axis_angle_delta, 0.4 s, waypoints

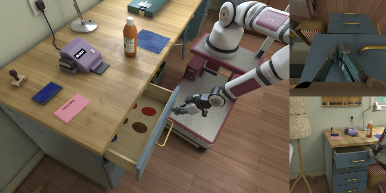R 635 -22 75, 11 -58 -80, 98 19 0, 5. Camera 1197 125 856, -53 -33 -78, -58 81 5

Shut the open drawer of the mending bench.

position: 1.9 -10.3 -0.1; rotation: -0.85 -0.53 0.07 0.8; gripper: 0.7
